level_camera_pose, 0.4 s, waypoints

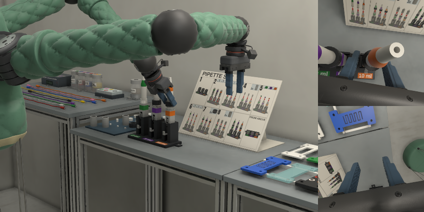R 259 317 1778, 0 100 0, -71 0 -70, 46. L 42 416 2075, 46 82 35, 61 0 -80, 45. Camera 591, 0 20 98, 100 0 0
R565579694500600500429500430046 L510604769546582535561500420045

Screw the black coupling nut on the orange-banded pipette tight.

R565580694500600500429500430046 L511604768504582557600500493045
